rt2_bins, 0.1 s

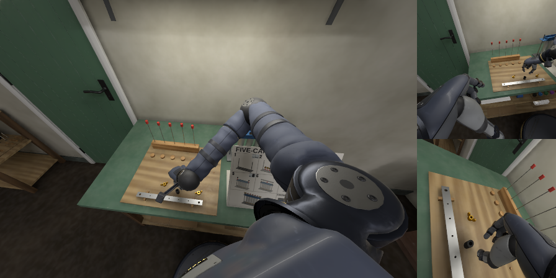R 430 -96 75, 0 -2 -100, 100 8 0, 14, tips 15 26 124, 15 67 126, 7 44 74, -10 40 66, -21 39 60. L 401 342 332, -25 -43 -87, -87 50 0, 72, tips 15 12 123, 16 -105 124, 6 -43 74, -10 -40 66, -22 -39 60. Base. Head -35 47. Camera 116 -45 690, 56 -39 -73, -57 -82 0

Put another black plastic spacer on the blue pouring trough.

0 127 131 118 129 127 129 218 128 128 128 128 128 128 128 128 128 128 128 128 128 128 128 128 128 128 128 128 128 65 128 128 128 128 128 128 128 128 128 128 128 128 128 128 128 128 128 128 128 128
